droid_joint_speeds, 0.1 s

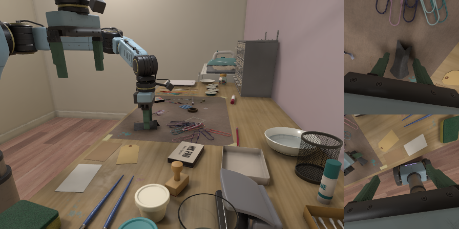R joints 106 -2 -88 69 -76 97 -109, 450 69 249, 0 0 -100, 0 -100 0, 110. L joints 89 52 -105 90 89 -74 58, 484 317 23, 0 0 -100, 33 -94 0, 56. Torso joints 175. Camera 843 -338 312, -35 88 -33, 93 37 -2

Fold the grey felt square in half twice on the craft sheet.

[0.00, 0.00, 0.00, 0.01, 0.00, 0.00, 0.00, 0.00, 0.00, 0.00, 0.00, 0.00, 0.00, -0.01, 0.00, 0.49, 0.000]
